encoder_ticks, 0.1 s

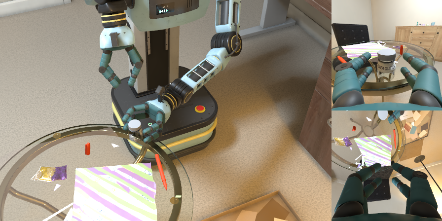R joints -21 135 34 89 -64 71 137, 556 -341 885, 47 -6 -88, 35 93 12, 22, tips 19 -19 131, 19 19 131, -19 19 131, -19 -19 131. L joints 36 -11 -63 66 -141 2 -102, 497 -299 636, 47 -88 0, -88 -47 0, 66, tips 19 42 131, 19 -41 131, -19 -42 131, -19 41 131. Torso joints 367. Camera 1339 -566 1550, -66 29 -69, 40 92 0
1810,3579,2434,3061,1325,2853,3604,22,19,-19,131,19,19,131,-19,19,131,-19,-19,131,2458,1920,1328,2794,449,2073,883,66,19,42,131,19,-41,131,-19,-42,131,-19,41,131,367

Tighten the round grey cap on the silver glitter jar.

1810,3579,2434,3061,1325,2853,3604,22,19,-19,131,19,19,131,-19,19,131,-19,-19,131,2455,1921,1331,2798,447,2075,882,68,19,42,131,19,-43,131,-19,-43,131,-19,43,131,367
